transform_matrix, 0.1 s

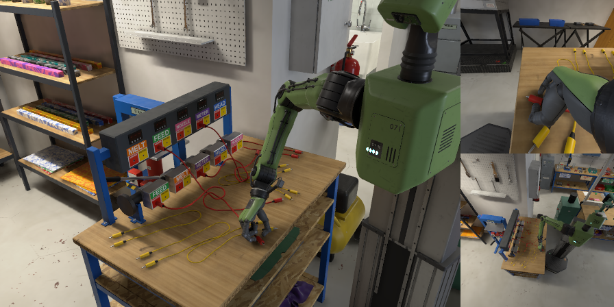R 191 -338 7, 4 50 -86, 100 -7 0, 13, tips 17 27 106, 17 67 108, 7 43 74, -10 40 66. Base. Camera 840 393 855, -52 -71 -47, -79 61 -3
matrix: 0.064 0.997 0.036 0.191 0.861 -0.073 0.503 -0.338 0.505 -0.001 -0.863 0.007; gripper: 0.013; thumb: 0.017 0.027 0.106; index: 0.017 0.067 0.108; middle: 0.007 0.043 0.074; ring: -0.010 0.040 0.066
base: 0.000 0.000 0.000

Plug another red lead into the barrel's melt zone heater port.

matrix: 0.106 0.993 0.049 0.193 0.878 -0.117 0.464 -0.339 0.466 -0.006 -0.885 -0.002; index: 0.017 0.066 0.108
